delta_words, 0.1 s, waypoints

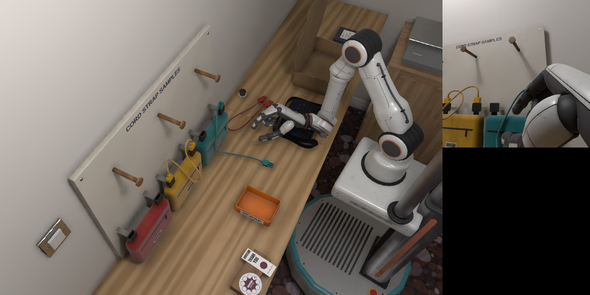R 149 1196 953, -85 35 -40, -50 -78 37, 21, tips 21 37 176, 22 96 178, 9 62 105, -14 57 93, -31 56 85. Camera 1368, 0 81 59, 100 0 0

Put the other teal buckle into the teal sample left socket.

R right 6 down 13 near 6 tipaway 10 ccw 7 tipright 6 open 1t500499500i500500500m499500500r500500500l500500500
